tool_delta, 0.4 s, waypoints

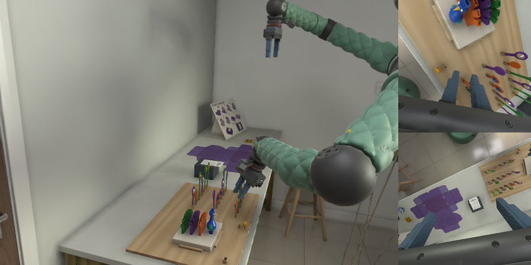R 341 24 1498, 0 100 0, -49 0 -87, 110. L 166 529 1078, -37 92 14, -50 -32 81, 21. Camera 688, 1 26 96, 100 -3 0

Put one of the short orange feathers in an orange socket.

R501500500500500500500 L461542527535488442500
